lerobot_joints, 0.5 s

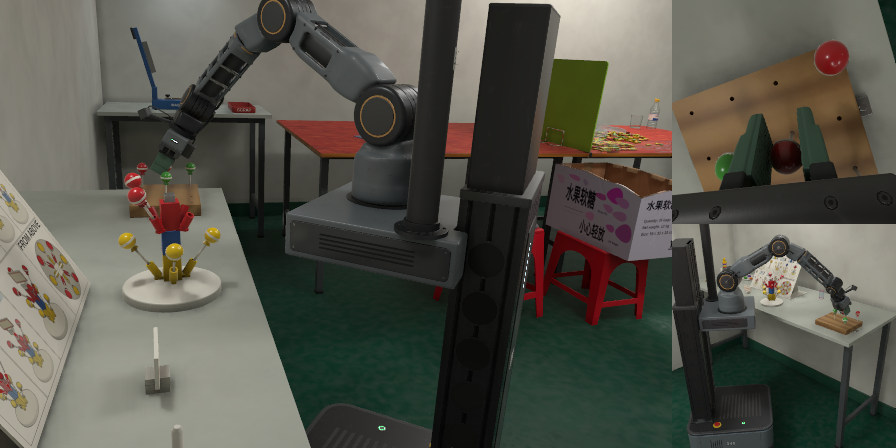R joints 11 51 81 42 31 106, 673 -50 91, 44 27 -86, 51 -86 -1, 25. Torso joints 515. Base. Camera -281 1031 394, 38 -88 -30, -91 -41 5
{"j1.pos": 10.7, "j2.pos": 50.8, "j3.pos": 80.9, "j4.pos": 41.5, "j5.pos": 31.2, "j6.pos": 106.1, "grip.pos": 26, "t1.pos": 515.5, "forward.pos": 0.0, "left.pos": 0.0, "turn_left.pos": 0.0}

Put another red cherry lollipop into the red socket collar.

{"j1.pos": 7.6, "j2.pos": 36.0, "j3.pos": 89.7, "j4.pos": 32.3, "j5.pos": 37.3, "j6.pos": 112.2, "grip.pos": 24, "t1.pos": 515.5, "forward.pos": 0.0, "left.pos": 0.0, "turn_left.pos": 0.0}
